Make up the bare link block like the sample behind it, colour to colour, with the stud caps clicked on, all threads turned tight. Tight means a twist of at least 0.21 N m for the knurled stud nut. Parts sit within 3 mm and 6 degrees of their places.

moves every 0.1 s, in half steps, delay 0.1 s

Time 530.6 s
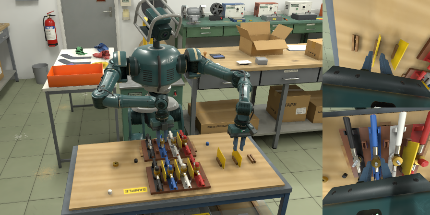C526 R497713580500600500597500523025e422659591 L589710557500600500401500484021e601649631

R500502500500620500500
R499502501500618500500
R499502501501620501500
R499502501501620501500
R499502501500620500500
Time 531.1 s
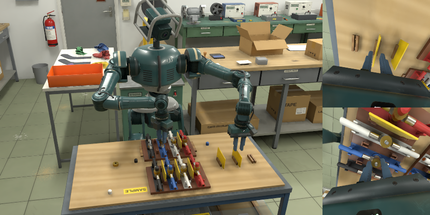C526 R497713580500600500554500416025e423663592 L589710557500600500401500484021e601649631

R499502501500620500500
R499502501501620501500
R501502501501620501500
R501502501501620501500
R501502501501620501500
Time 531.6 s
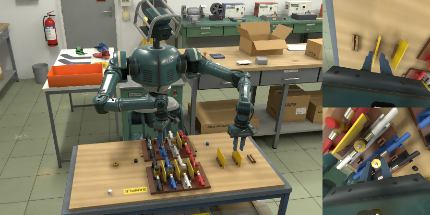C526 R497713580500600500457500410025e423667593 L589710557500600500401500484021e601649631

R501502501500620500500
R501502501500622500500
R501502501500620500500e501504501
R501502501501620501500
R501502501501620501500e500498500
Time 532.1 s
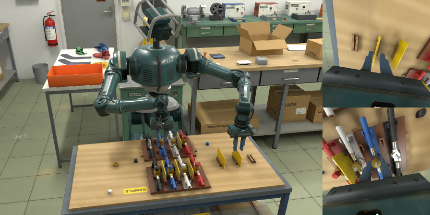C526 R497713580500600500400500500025e424671594 L589710557500600500401500484021e601649631

R501502501500620500500e501496499
R500502500500618500500
R500502500501620501500
R500502500501620501500 L500500500
R500502500500594500500
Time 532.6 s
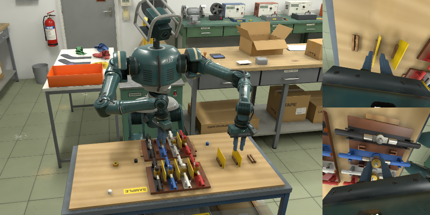C526 R497713580500600500457500590025e424672595 L589710557500600500401500484021e601649631

R500502500500546500500
hold
hold
R500502500500498500510
R500502500500498500508
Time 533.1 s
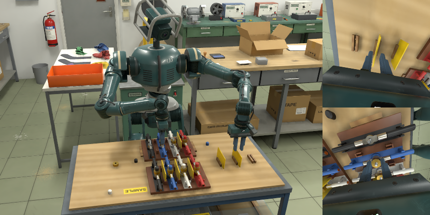C526 R497713580500600500486500599031e425675596 L589710557500600500401500484021e601649631

R500500500500500500500
hold
R500500500500492500500
R500500500500450500500
R500500500500406500500
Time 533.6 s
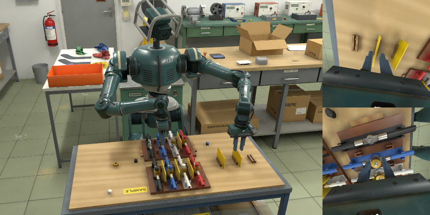C526 R497714580500600500479500598033e425675596 L589710557500600500401500484021e601649631

R499500499500384500500
R499500499500380500500
R500500500500380500500
R500498500501380499500
R499498499500380500500
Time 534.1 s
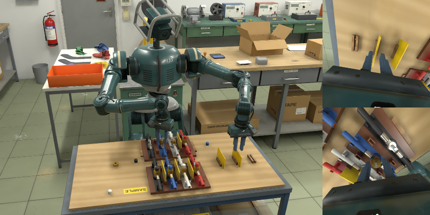C526 R497714580500600500404500528033e424669594 L589710557500600500401500484021e601649631

R499500499500380500500
R500500500500380500500
R500500500501380499500
R500500500501380499500
R500500500500380500500
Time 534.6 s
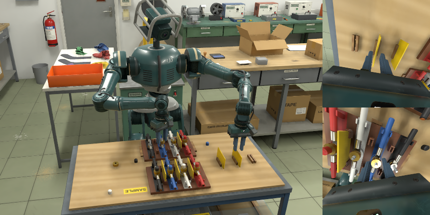C526 R497713580500600501433500426033e423664592 L589710557500600500401500484021e601649631

R500500500499380499500
R500500500501380499500
R500500500501380499500
R500500500500380500500
R500500500500380500500
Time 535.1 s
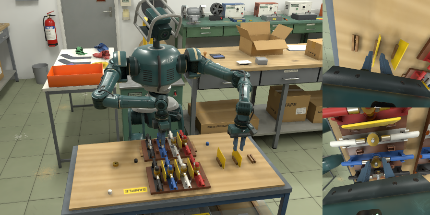C526 R497713580500600500538500408033e422660591 L589710557500600500401500484021e601649631

R501500501500380500500
R500500500500382500500
R500500500501380499500
R500500500501380499500
R500500500500380500500
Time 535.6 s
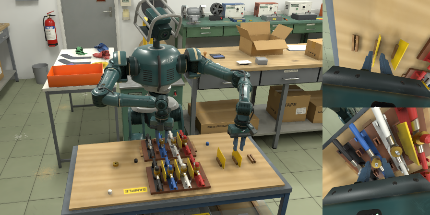C526 R497714580500600500600500494033e422656591 L589710557500600500401500484021e601649631

R500500500500380500500
R500500500500388500484
R500500500500430500500
R500500500500474500500
hold
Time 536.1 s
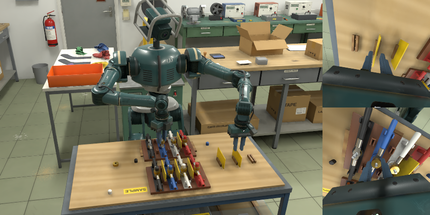C526 R497714580500600500569500573026e422654590 L589710557500600500401500484021e601649631

R500500500500508500500
R500500500500548500500
R500500500500590500500
R500500500500610500500
R500500500500612500500
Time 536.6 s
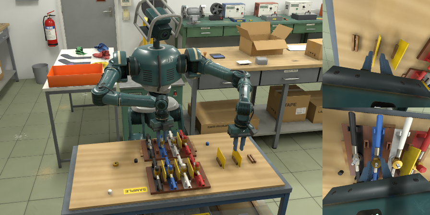C526 R497714580500600500596500526025e422655591 L589710557500600500401500484021e601649631

R500500500500612500500
R500500500500612500500
R500500500500612500500
R499500499500612500500
R499500499501612501500
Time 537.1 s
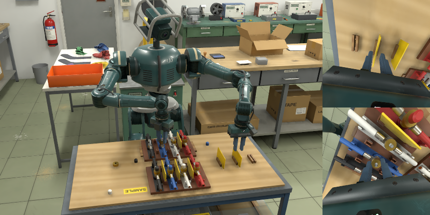C526 R497714580500600500571500430025e422658591 L589710557500600500401500484021e601649631

R500500500501614501500
R500500500499614501500
R500500500499612501500
R500500500501612501500
R499500501500614500500
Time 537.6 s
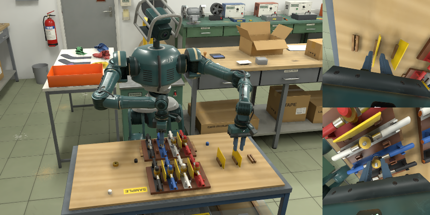C526 R497714580500600500484500401025e423661592 L589710557500600500401500484021e601649631

R499500501500614500500
R499500501501612501500
R499500501501612501500
R500500500500612500500
R500500500500612500500
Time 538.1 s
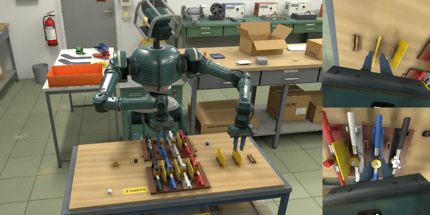C526 R497714580500600500406500466025e423665593 L589710557500600500401500484021e601649631

R500500500501612501500
R500500500501614501500
R500500500500614500500
R500500500499612501500
R500500500501612501500e507526510
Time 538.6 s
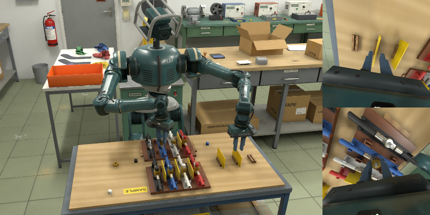C526 R497714580501600500424500565025e423669594 L589710557500600500401500484021e601649631

R500500500500612500500
R500500500500604500500
R500500500500566500500
R500500500500524500500
hold
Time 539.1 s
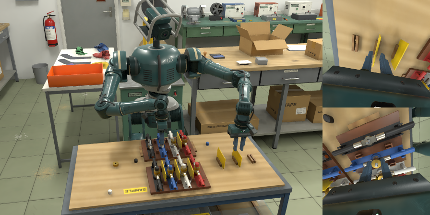C526 R497714580501600500495500600025e425675596 L589710557500600500401500484021e601649631

hold
R500500500500500500510
R500500500500500500508
hold
hold
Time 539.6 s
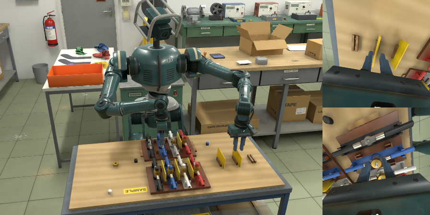C526 R497714580501600500495500600033e425675596 L589710557500600500401500484021e601649631

R500500500500492500500
R500500500500450500500
R500500500500406500500
R500500500500384500500
R500500500500380500500
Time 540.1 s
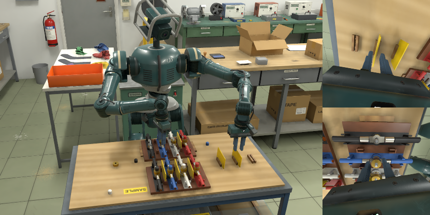C526 R497714580500600500450500587033e424673595 L589710557500600500401500484021e601649631

R500500500500380500500
R500500500500380500500
R500500500500380500500
R500498500501380499500
R500500500500380500500
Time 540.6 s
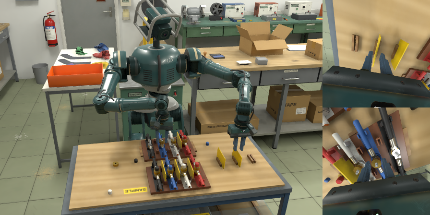C526 R497714580500600500402500481033e423666593 L589710557500600500401500484021e601649631

R500500500500380500500
R500498500501380499500
R499498499501380499500
R500500500500380500500
R500500500499380499500
